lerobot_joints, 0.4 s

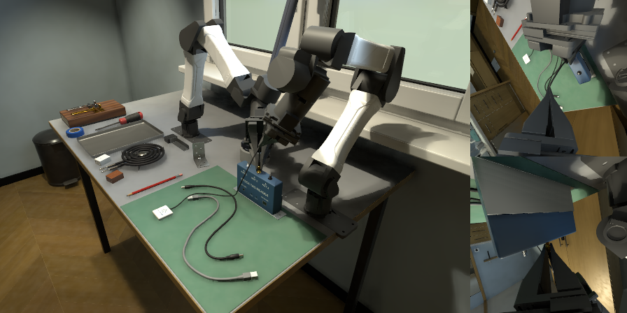R joints 91 14 117 -13 133 21, 153 174 108, 66 66 -35, -70 71 1, 7. L joints 1 -44 119 81 69 47, 181 209 199, 37 -35 -86, -57 64 -51, 0. Camera 623 645 513, -56 -67 -49, -77 64 -1
{"right_j1.pos": 91.4, "right_j2.pos": 13.8, "right_j3.pos": 117.5, "right_j4.pos": -13.1, "right_j5.pos": 132.8, "right_j6.pos": 20.8, "right_grip.pos": 10, "left_j1.pos": 0.6, "left_j2.pos": -43.6, "left_j3.pos": 118.9, "left_j4.pos": 80.9, "left_j5.pos": 69.5, "left_j6.pos": 47.3, "left_grip.pos": 0}

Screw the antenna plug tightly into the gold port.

{"right_j1.pos": 94.9, "right_j2.pos": 21.2, "right_j3.pos": 104.2, "right_j4.pos": 6.0, "right_j5.pos": 149.0, "right_j6.pos": 37.2, "right_grip.pos": 0, "left_j1.pos": 0.6, "left_j2.pos": -43.6, "left_j3.pos": 118.9, "left_j4.pos": 80.9, "left_j5.pos": 69.5, "left_j6.pos": 47.3, "left_grip.pos": 0}
